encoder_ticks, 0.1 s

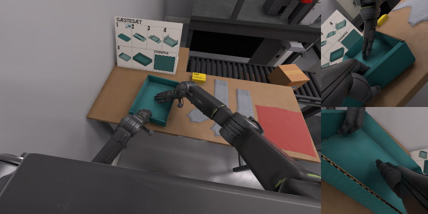R joints 47 6 -64 48 -110 49 132, 548 26 799, -1 -6 -100, 28 96 -6, 25, tips 46 87 62, 22 120 81, 5 129 85, -15 122 81, -33 101 75. L joints -11 16 -23 114 -3 -58 20, 413 120 825, 8 -2 -100, -98 18 -8, 3, tips 13 -37 102, 18 -53 105, 3 -53 104, -10 -54 102, -23 -54 91. Torso joints 819. Base. Head 8 59. Camera 120 10 1473, 51 7 -86, 14 -99 0
2582,2115,1320,2598,796,2606,3554,25,46,87,62,22,120,81,5,129,85,-15,122,81,-33,101,75,1927,2226,1788,3348,2015,1387,2273,3,13,-37,102,18,-53,105,3,-53,104,-10,-54,102,-23,-54,91,819,0,0,2048,2142,2718

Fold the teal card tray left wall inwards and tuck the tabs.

2585,2110,1316,2587,791,2610,3558,22,47,87,63,22,120,81,2,122,93,-15,122,81,-33,101,74,1933,2221,1788,3344,2013,1372,2274,0,16,-63,86,17,-34,97,4,-45,101,-10,-49,100,-23,-51,91,819,0,0,2048,2142,2718
